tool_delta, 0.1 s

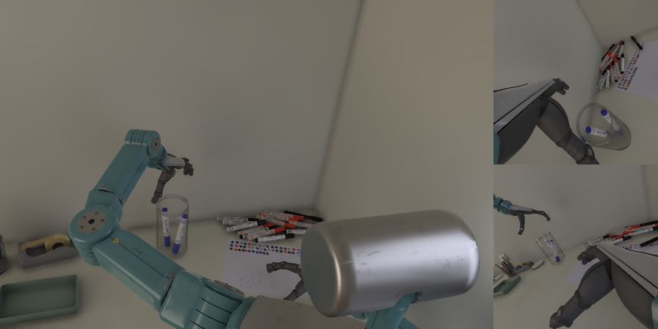R 168 899 827, -93 36 -12, -13 -1 99, 96, tips 15 -18 120, 21 112 121, 4 112 122. L -128 764 1031, 1 100 0, -47 0 -88, 96, tips 14 35 108, 21 -129 108, 4 -127 110. Camera 994, 6 54 84, 99 -11 0

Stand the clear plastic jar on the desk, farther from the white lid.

Rt500500500i500500500m500500500 L500500503t501493506i501506505m500504504
